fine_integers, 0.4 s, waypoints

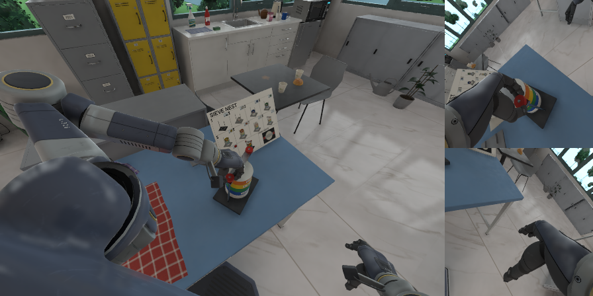R 352 -267 902, 0 1 -100, 100 0 0, 96, tips 15 -12 123, 21 102 125, 4 107 125, -12 107 122, -28 105 102. L 373 165 1022, 0 0 -100, -82 57 0, 23, tips 16 -27 124, 24 -64 125, 6 -67 125, -10 -43 55, -22 -42 51. Base. Head 30 48. Camera 100 40 1511, 58 33 -74, 50 -87 0
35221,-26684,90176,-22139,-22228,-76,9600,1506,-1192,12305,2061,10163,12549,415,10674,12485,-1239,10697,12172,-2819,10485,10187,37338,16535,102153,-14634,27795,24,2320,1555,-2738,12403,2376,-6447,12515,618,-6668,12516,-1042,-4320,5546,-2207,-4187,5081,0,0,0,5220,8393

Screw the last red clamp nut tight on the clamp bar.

35279,-26726,90183,-22139,-22232,-76,9600,1494,-1185,12242,2087,10569,12339,411,10746,12516,-1246,10723,12207,-2818,10485,10117,37504,16531,102229,-13869,28196,-119,812,1354,-4422,11904,2275,-5688,12312,594,-5891,12221,-1018,-4308,5554,-2166,-4183,5085,77,-24,8,5147,8362
